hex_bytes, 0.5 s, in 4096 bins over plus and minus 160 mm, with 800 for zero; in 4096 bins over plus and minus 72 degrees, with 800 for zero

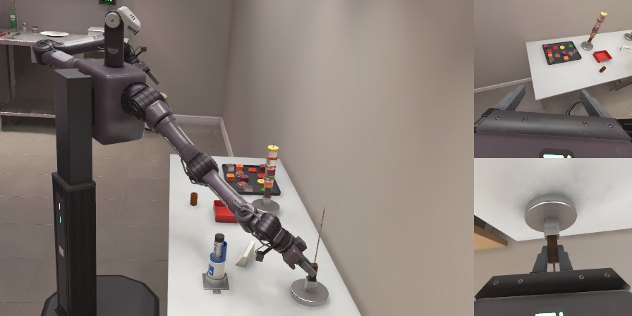R 312 857 1296, 74 67 3, -4 0 100, 19. L -348 576 2312, 73 67 -15, -21 0 -98, 110. Base. Camera 950, 4 37 93, 100 -10 0

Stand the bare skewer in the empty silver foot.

83A80583A7FB7F6802FFF7FC7FC7FE800800800000800800800
